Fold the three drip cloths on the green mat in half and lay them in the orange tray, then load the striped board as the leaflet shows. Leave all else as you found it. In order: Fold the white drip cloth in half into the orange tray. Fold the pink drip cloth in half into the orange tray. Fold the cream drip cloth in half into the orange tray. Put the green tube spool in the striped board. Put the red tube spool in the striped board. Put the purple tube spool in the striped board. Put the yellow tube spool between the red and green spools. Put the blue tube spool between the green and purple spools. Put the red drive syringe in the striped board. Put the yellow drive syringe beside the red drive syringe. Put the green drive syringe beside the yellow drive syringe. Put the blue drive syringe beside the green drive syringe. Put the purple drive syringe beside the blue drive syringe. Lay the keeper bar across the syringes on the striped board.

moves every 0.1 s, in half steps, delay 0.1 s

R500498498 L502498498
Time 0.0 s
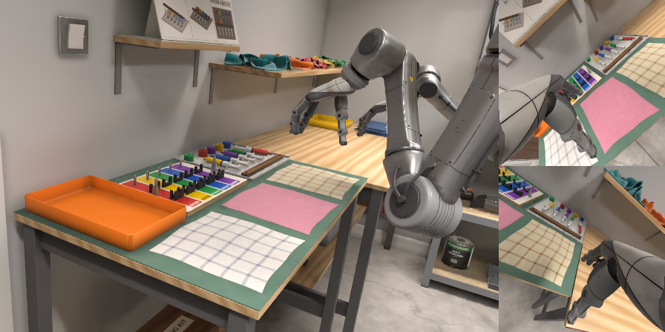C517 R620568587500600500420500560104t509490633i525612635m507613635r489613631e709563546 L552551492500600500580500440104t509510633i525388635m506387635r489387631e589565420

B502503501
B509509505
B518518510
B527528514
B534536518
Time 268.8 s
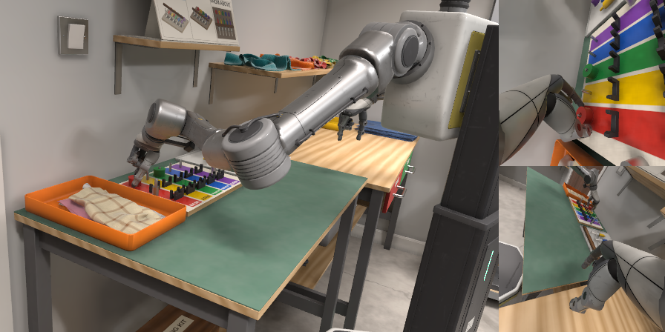C517 R604577617500600500408500461047t512508634i516594636m507547581r489543571e686468649 L437601517464593490526500403027t514479634i517421636m507452570r489454562e512550427

Lt500499500m500500507r500502507
Lt500499500m500500506
Lr500500503
Lm500500502
Lr500500501
Li499500500
hold
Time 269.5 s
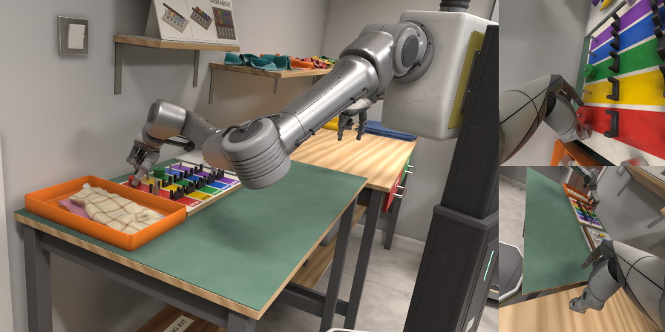C517 R604577617500600500408500461047t512508634i516594636m507547581r489543571e686468649 L437601517464593490526500403029t514480634i516418636m507453579r489457571e512550427

Lm500500501
L502488498
L502476498
L502466498
L502462500
L504460504
L505460509
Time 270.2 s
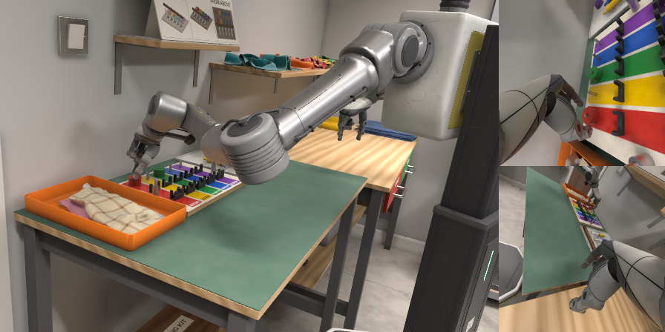C517 R604577617500600500408500461047t512508634i516594636m507547581r489543571e686468649 L437595517464593490526500403029t514480634i516418636m507453580r489457571e511547426

L511462525
L517466544
L524476557
L526490561
L527496563500502500500
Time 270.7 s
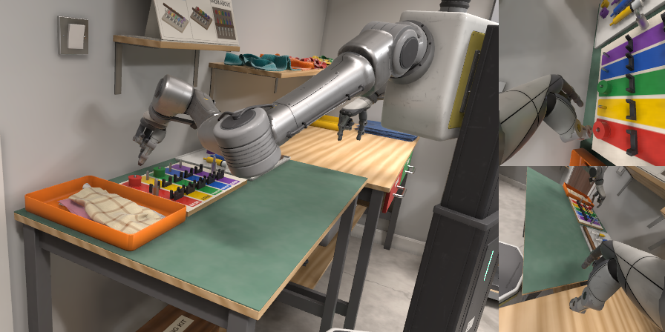C517 R604577617500600500408500461047t512508634i516594636m507547581r489543571e686468649 L440587525464593490526500403029t514480634i516418636m507453580r489457571e508546430

L527498565
L529498570
L530498574500502500500
L534498578
L534498580
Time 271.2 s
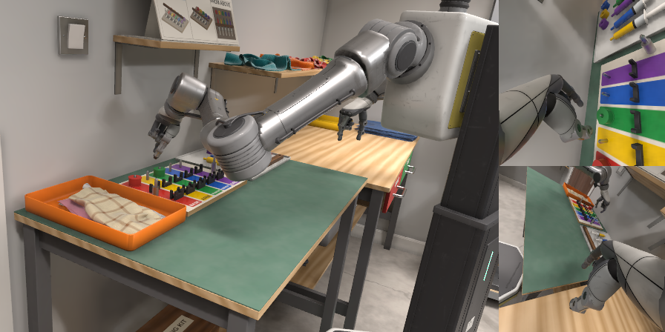C517 R605577617500600500408500461047t512508634i516594636m507547581r489543571e686468649 L447587542464593490525499403029t514480634i516418636m507453580r489457571e504553443

L535500582502502500500
L535500584502504502500
L537500587
L537500587500502500500
L537500587
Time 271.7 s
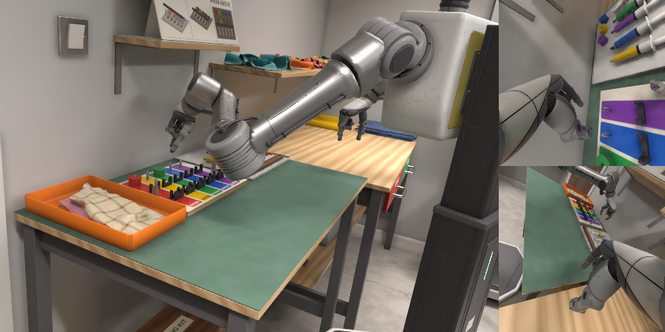C517 R605577617500600500408500461047t512508634i516594636m507547581r489543571e686468649 L455587564463593491523500403029t514480634i516418636m507453580r489457571e503559462

L537502587500502500500
L537502585502504500500
L537502585
L535502582
L535502580500502500500
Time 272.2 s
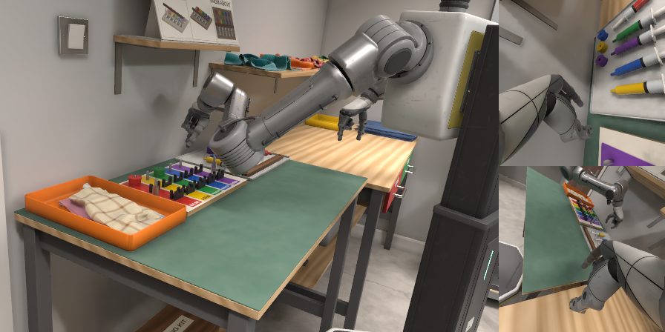C517 R605577617500600500408500461047t512508634i516594636m507547581r489543571e686467649 L464588586464593492521500402029t514480634i516418636m507453580r489457571e504562482

L534502576
L532504572502502502500
L531504568502502502500
L529504564
L526504559502502500500
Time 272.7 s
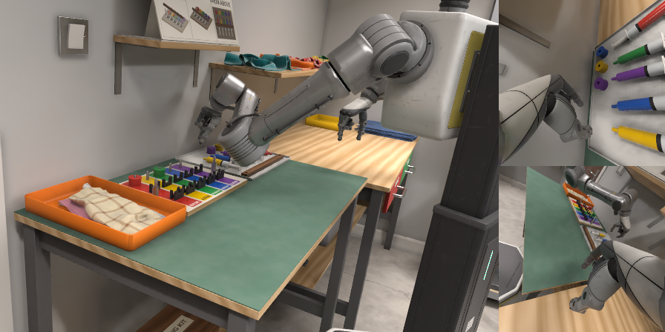C517 R605577617500600500408500461047t512508634i516594636m507547581r489543571e686467649 L473590606463593492520500402029t514480634i516418636m507453580r489457571e508562501

L526506557
L524512555
L523522551
L518528540
L513532526500502500500
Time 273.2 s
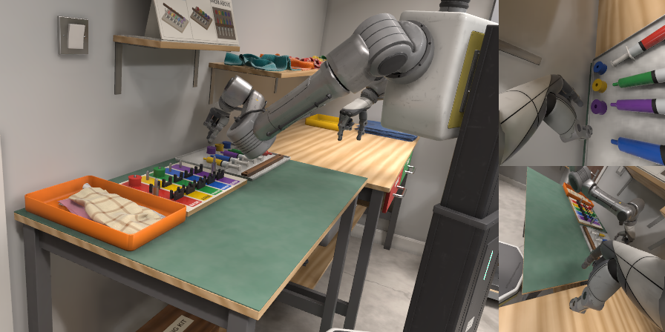C517 R605577617500600500408500461047t512508634i516594636m507547581r489543571e686467649 L479593621463593493519500402029t514480634i516418636m507453580r489457571e513561515

L507534511
L502534500
L500530496
L500524496
L500514498
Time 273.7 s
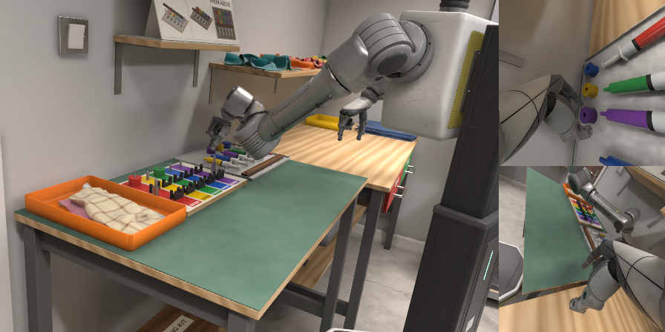C517 R605577617500600500408500461047t512508634i516594636m507547581r489543571e686467649 L481602625463593492519499402029t514480634i516418636m507453580r489457571e516563518

hold
hold
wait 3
L498498496
hold
L498498496
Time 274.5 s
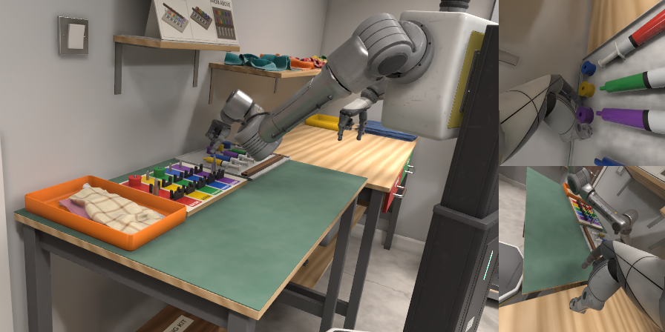C517 R605577617500600500408500461047t512508634i516594636m507547581r489543571e686467649 L481604625463593493519500402029t514480634i516418636m507453580r489457571e517563518

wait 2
Lt500499500i500503500
Lt501496501i501506500
Li501506500
Lt501496500i500506500
Lt501494500i500506500
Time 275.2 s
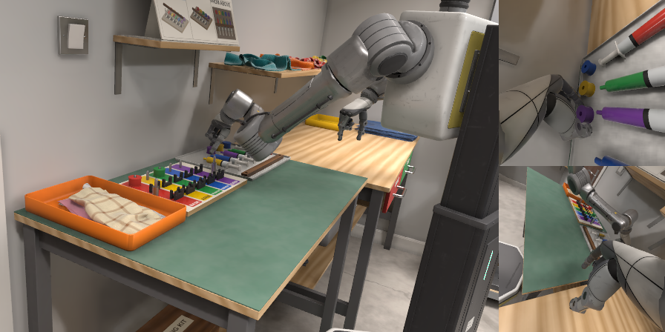C517 R605577617500600500408500461047t512508634i516594636m507547581r489543571e686467649 L480604625463593493519500402023t514477635i517423636m507453580r489457571e517563518

Li500506500
Lt500498499i500503499
Lt501493498i501508498m500500498r500500499
Lt501487497i502513496m500500496r500500497
Lt501485497i502514496
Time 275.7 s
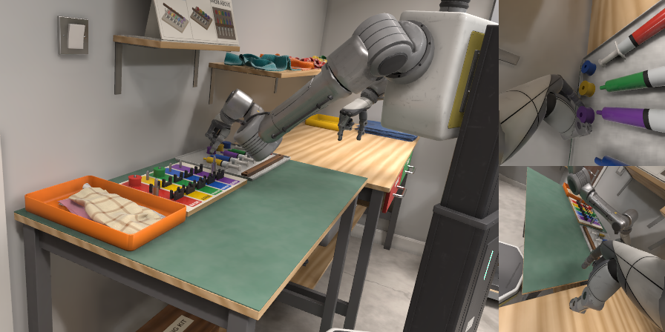C517 R605577617500600500408500461047t512508634i516594636m507547581r489543571e686467649 L480604625463593493519500402019t514475634i516427636m507453580r489457571e517563518

Lt501485497i502514496m500500497r500500497
Lt501485496m500500497r500500497
Lt501485496m500500497r500500497
Lt501485496m500500497r500500497
Lt501485497m500500497r500499497
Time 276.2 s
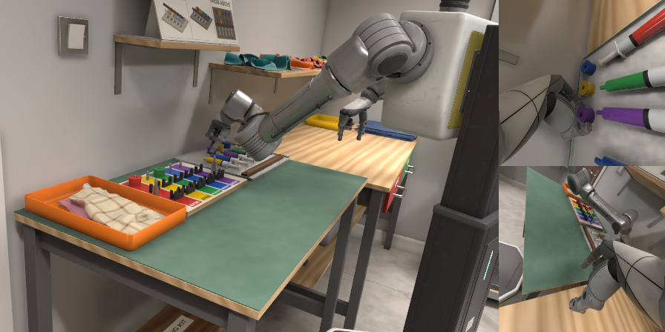C517 R605577617500600500408500461047t512508634i516594636m507547581r489543571e686467649 L480604625463593493519500402018t515474634i517428635m507453574r489456566e517563518

L500496496t501485497m500500497r500499497
L500486496t501485497m500500497r500499497
L500474496t501485497m500500497r500499498
L500464496t501485497m500499497
L499462494t501485497r500498499
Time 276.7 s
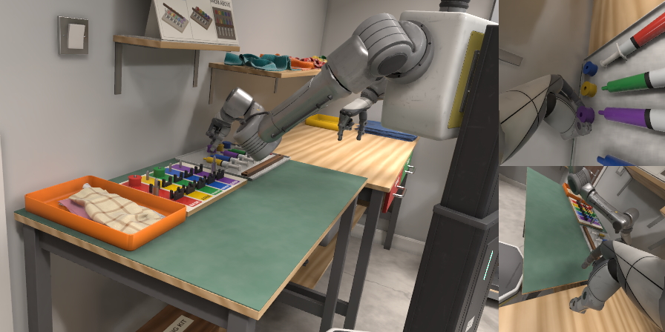C517 R605577617500600500408500461047t512508634i516594636m507547581r489543571e686467649 L481601625463593493519500402018t515474634i517428635m507452570r489455561e516563517

L495466487t501485496
L492472479t501485496
L488476466t501485496
L481476454t501485497
L471476438t501485497
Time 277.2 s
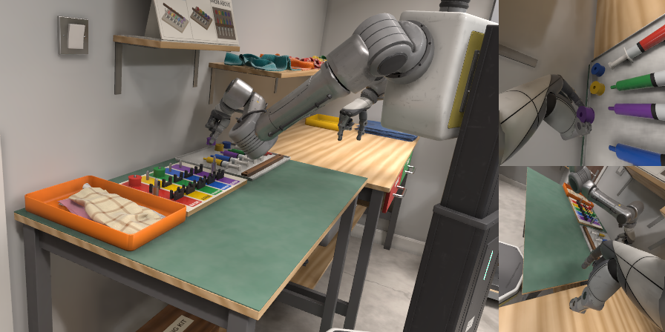C517 R605577617500600500408500461047t512508634i516594636m507547581r489543571e686468649 L479594621463593493518500402018t515474634i517428635m507451568r489453560e513562514

L466478428t501485497
L461480417
L458484409
L458486405
L460490405e477492417
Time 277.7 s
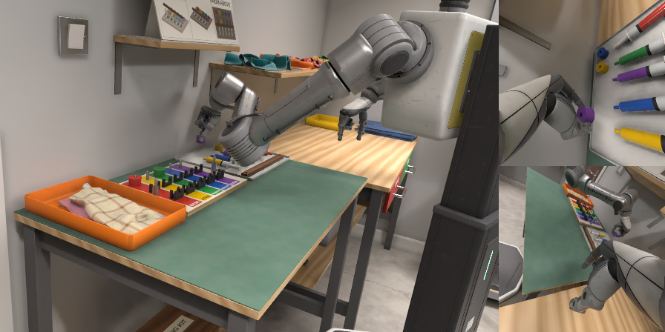C517 R605577617500600500408500461047t512508634i516594636m507547581r489543571e686468649 L470589603463593493518500402018t515474634i517428635m507451568r489453560e507562498

L467492412e480490421
L475494417
L490498422
L500500428
L505502434
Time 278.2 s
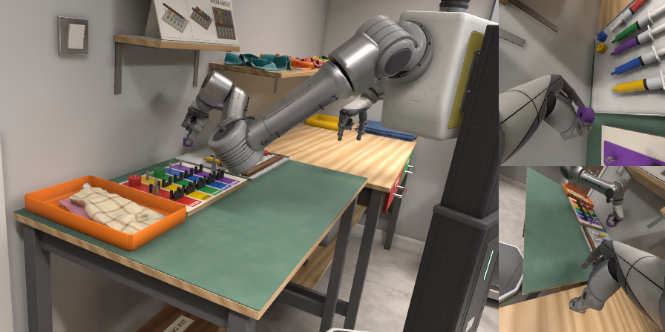C517 R605577617500600500408500461047t512508634i516594636m507547581r489543571e686468649 L463587581463593493518500402018t515474634i517428635m507451568r489453560e503561477

L503504440
L495510449
L490514459
L489516469
L491514475
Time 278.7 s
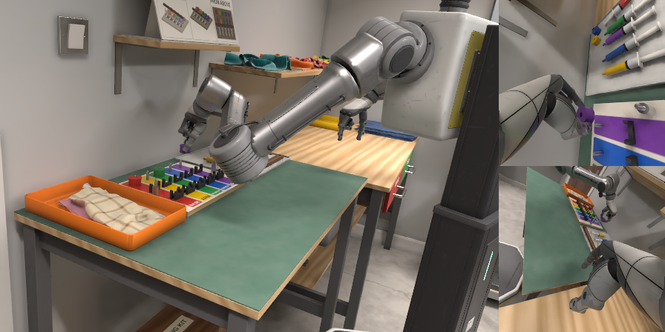C517 R605577617500600500408500461047t512508634i516594636m507547581r489543571e686468649 L463589567463593493519500402018t515474634i517428635m507451568r489453560e505561463

L496508485
L499502494
hold
hold
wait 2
L502498500
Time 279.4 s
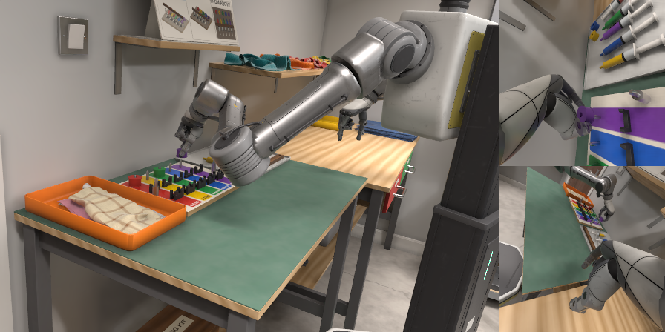C517 R605577617500600500408500461047t512508634i516594636m507547581r489543571e686468649 L461592564463593493519500402018t515474634i517428635m507451568r489453560e506561460

hold
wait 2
L500500498
L500504498
L498508498
L500510498
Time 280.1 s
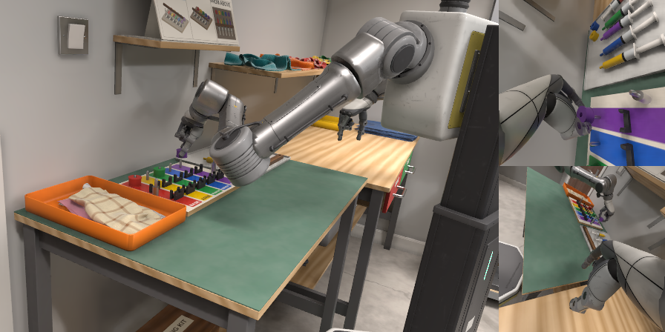C517 R605577617500600500408500461047t512508634i516594636m507547581r489543571e686468649 L461592564463593493519500402018t515474634i517428635m507451568r489453560e506561460

L500510498
L502510500
L502510500
L502510498
L500510498
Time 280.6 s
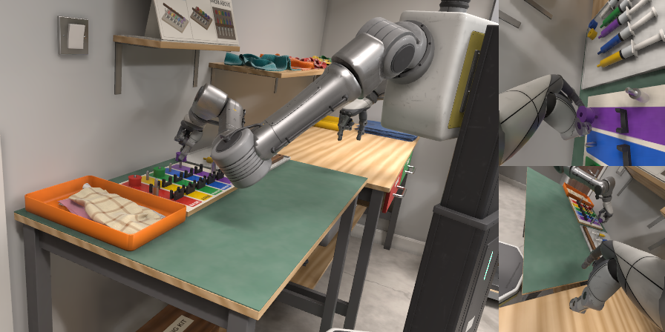C517 R605577617500600500408500461047t512508634i516594636m507547581r489543571e686468649 L461595564463593493519500402018t514474634i517428635m507451568r489453560e507563460

L500510498
L500510498
L502510498
L502510498
L502510498
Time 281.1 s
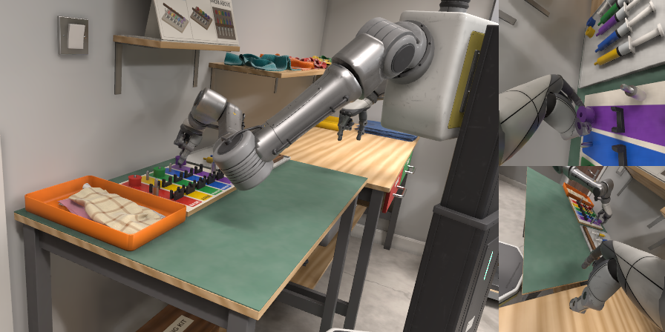C517 R605577617500600500408500461047t512508634i516594636m507547581r489543571e686468649 L461598564463593493519500402018t514474634i517428635m507451568r489453560e508564460

L502510500
L502510500
L502508500
hold
hold
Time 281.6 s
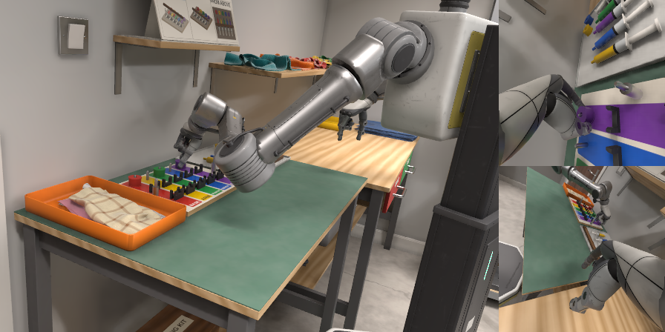C517 R605577617500600500408500461047t512508634i516594636m507547581r489543571e686468649 L461601564463593493519500402018t514474634i517428635m507451568r489453560e509565460

Lt502488498i500510498
Lt501495499i500504499
Lt500501500i501500500
Li501499500
hold
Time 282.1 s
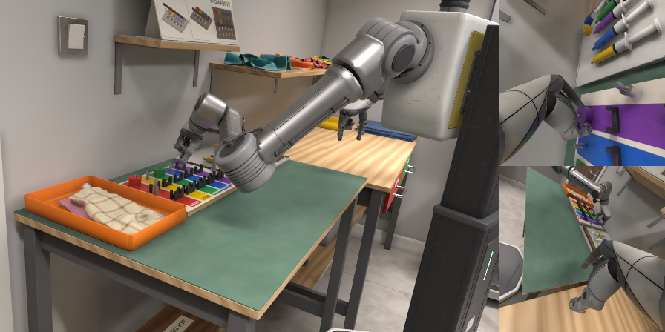C517 R605577617500600500408500461047t512508634i516594636m507547581r489543571e686468649 L461601564463593493519500402021t514476634i517427635m507451568r489453560e509565460

Lt500501500i500499500
L500498498t500502500i500497500
Lt499506500i500493500m500501503r500501503
Lt499504500m500502507r500502506
Lt500502500i500495500m500502508r500503507
Li499498500m499501507r500502507
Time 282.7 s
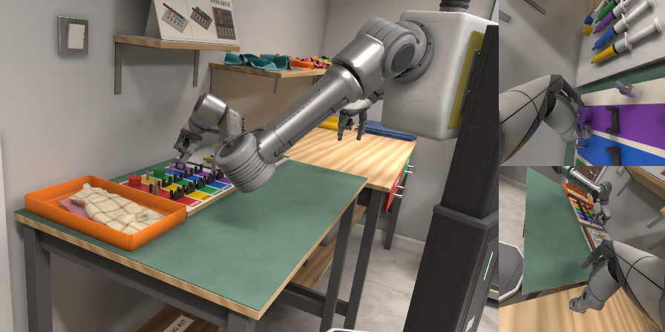C517 R605577617500600500408500461047t512508634i516594636m507547581r489543571e686468649 L461601564463593493519500402029t513481634i517420635m507453572r489455565e509565460

Lt500499500m499499505
Lm500499504r500500503
hold
hold
L500486498
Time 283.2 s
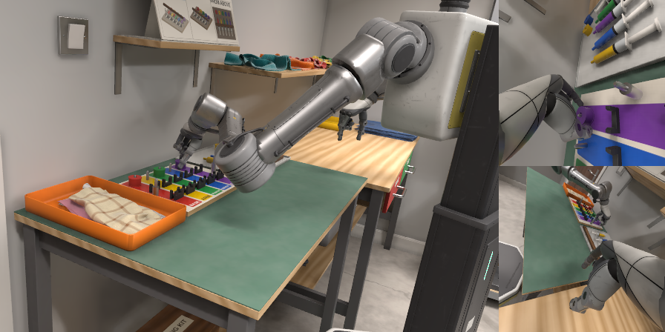C517 R605577617500600500408500461047t512508634i516594636m507547581r489543571e686468649 L461601564463593493519500402029t513480634i516419635m507453580r489456571e509565460

L500472498
L502460498
L502456500
L505454509
L510456521
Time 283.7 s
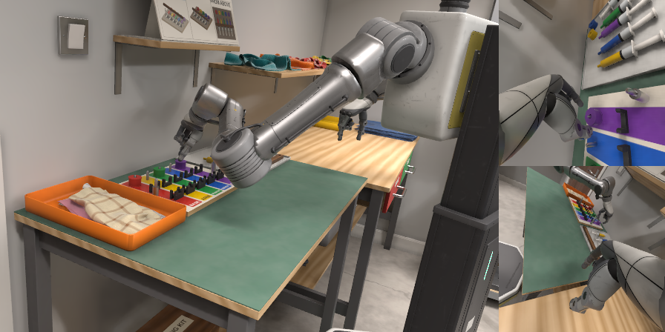C517 R605577617500600500408500461047t512508634i516594636m507547581r489543571e686468649 L461593564463593493519500402029t513480634i516419635m507453580r489456571e507562460

L518464542
L524474561
L526486571500502500500
L528494575500506500500
L530498580502506500500
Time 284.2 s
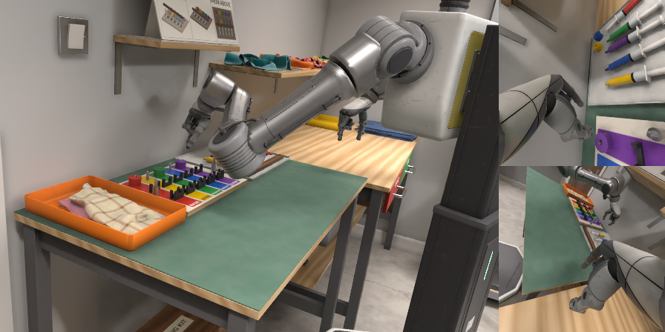C517 R605577617500600500408500461047t512508634i516594636m507547581r489543571e686468649 L466587578463593493518500402029t513480634i516419635m507453580r489456571e504562472

L531500582502506500500
L531502586502506500500
L531502588500506500500
L532502590500506500500
L532502590502506500500
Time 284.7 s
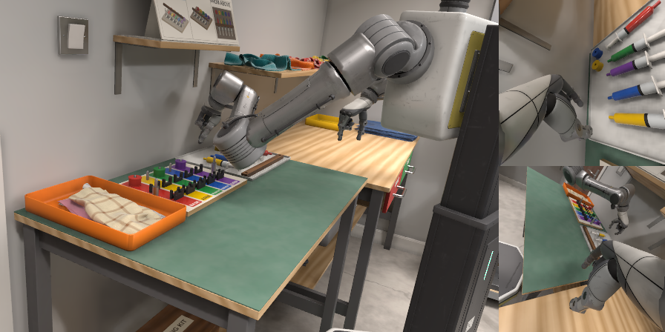C517 R605577617500600500408500461047t512508634i516594636m507547581r489543571e686467649 L473588600463593495513499401029t513480634i516419635m507453580r489456571e505562492

L531504586502508500500
L529506582502508502500
L530506578502506502500
L528508573502504500500
L529512568502504500500
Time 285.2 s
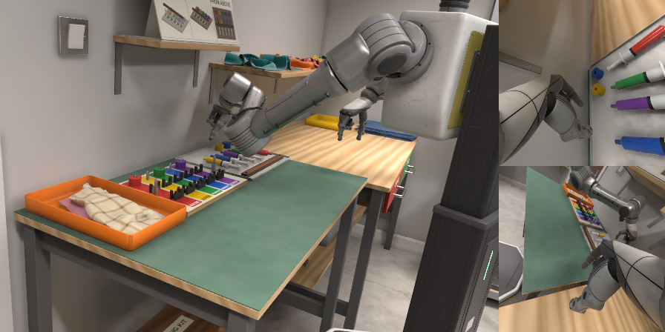C517 R605577617500600500408500461047t512508634i516594636m507547581r489543571e686467649 L481590622462593497507499400028t513480634i516419635m507453580r489456571e510559512

L527518565
L524526555502502500500
L520534542
L512538523
L505540507
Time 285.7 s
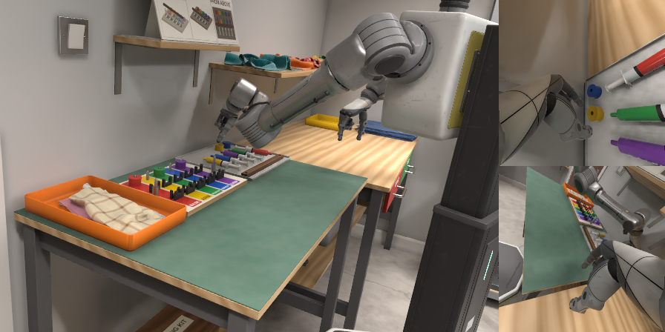C517 R605577617500600500408500461047t512508634i516594636m507547581r489543571e686467649 L487596638463593497505499400028t513480634i516419635m507453580r489456571e517557527

L498538496
L498530496
L500516496
hold
hold
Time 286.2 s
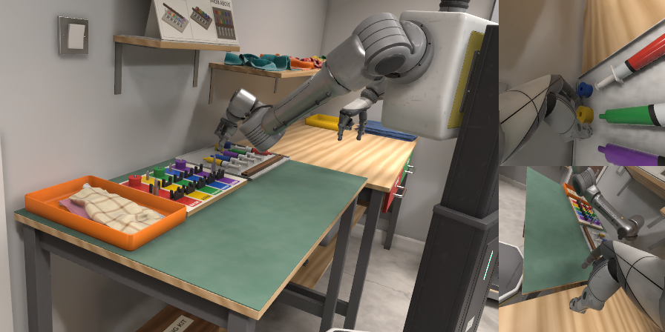C517 R605577617500600500408500461047t512508634i516594636m507547581r489543571e686467649 L487604638463593498505500400028t513480634i516419635m507453580r489456571e520559527

hold
hold
hold
L498498496
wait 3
Lt501496500i500503500
Lt501495500i500505500
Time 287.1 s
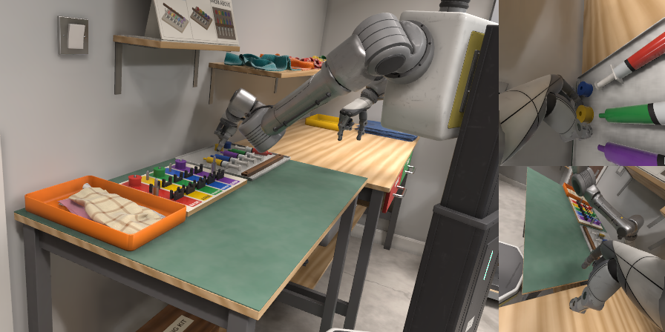C517 R605577617500600500408500461047t512508634i516594636m507547581r489543571e686467649 L487604638463593498505500400028t513480634i516419635m507453580r489456571e520559527

Lt501495500i500505500
Lt501495500i500505500
Lt501496500i500505500
Lt501495500i500505500
Lt500496499i500505499
Lt501490497i502510497m500500497r500500497
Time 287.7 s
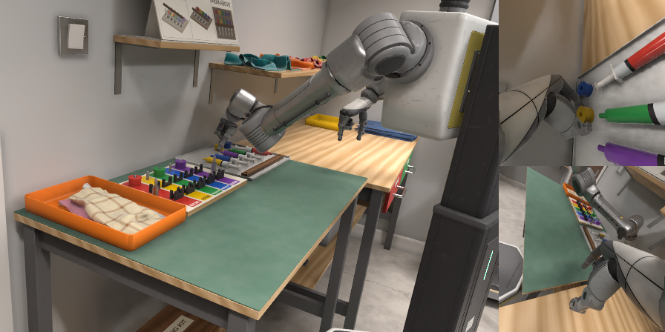C517 R605577617500600500408500461047t512508634i516594636m507547581r489543571e686467649 L487604638463593498505500400019t514474635i516425636m507453580r489456571e520559527

Lt501486496i502514496
Lt501486497m500500496r500500497
Lt501486497m500500497r500500497
Lt501486497i502513497m500500497r500500497
Lt501486497m500500497r500500497
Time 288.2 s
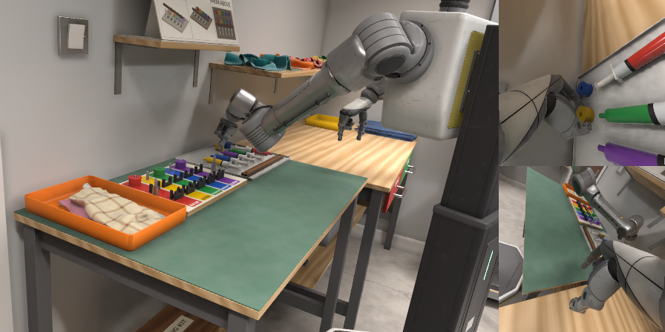C517 R605577617500600500408500461047t512508634i516594636m507547581r489543571e686467649 L487604638463593498505500400018t515473634i516426635m507453576r489456567e520559527

Lt501486497m500500497r500499497
Lt501486497m500500497r500499497
L498490496t501486497m500500497r500499497
L498478496t501486497m500500497
L497468492t501486497i501514497m500499497r500499498
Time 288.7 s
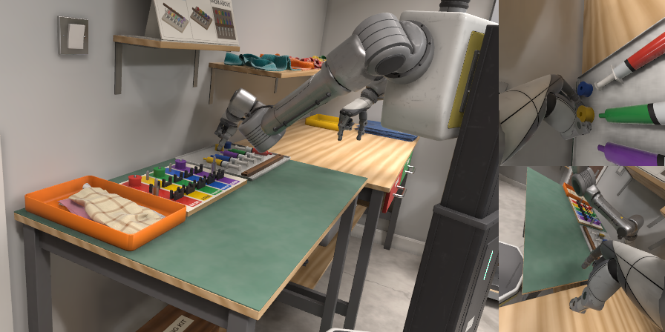C517 R605577617500600500408500461047t512508634i516594636m507547581r489543571e686467649 L487603638463593498505500400017t515473634i517426635m507453571r489455562e519559527

L498466486t501486497
L491466471t501487497r499498499
L483468456t501487497
L474472441t501487497
L469476430500498500500t501486497
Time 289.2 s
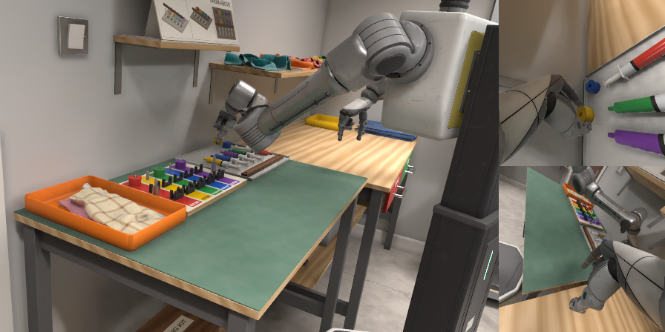C517 R605577617500600500408500461047t512508634i516594636m507547581r489543571e686467649 L485595633462593498505500400018t515473634i516426635m507452568r489453560e515559522

L466478424500494500500t501487497
L464482422500488500500t501487497e476504443
L463484419500482498500t501487497i502514496e478504443
L461484415498480498500t501487497
L459486411498480500500t500487497
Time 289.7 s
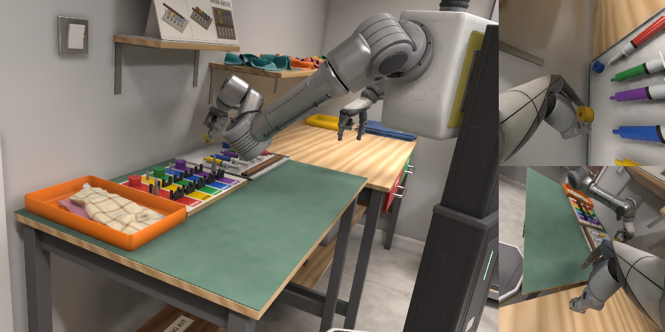C517 R605577617500600500408500461047t512508634i516594636m507547581r489543571e686467649 L477590614462593496512501401018t515473634i516426635m507452568r488453560e509561506

L458486409498480500500t501486497
L456490405500480500500t501486497
L456492403500480500500t501486497
L458494403498482500500t500486497
L458496403498486500500t500486497
